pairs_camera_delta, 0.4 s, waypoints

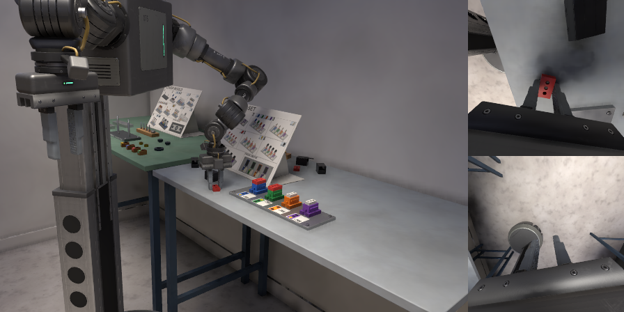R -271 -11 641, -2 96 27, -58 20 -79, 28. L -69 110 1465, -2 97 26, 94 -7 32, 26. Base. Camera 503, 2 -97 -26

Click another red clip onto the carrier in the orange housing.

R: position x=+0 y=+0 z=+0 | L: position x=+2 y=-11 z=-4 rotation rx=+0.0 ry=+1.0 rz=+0.3 grip=-26 | base forward=+0 left=+0 turn_left=+0.0
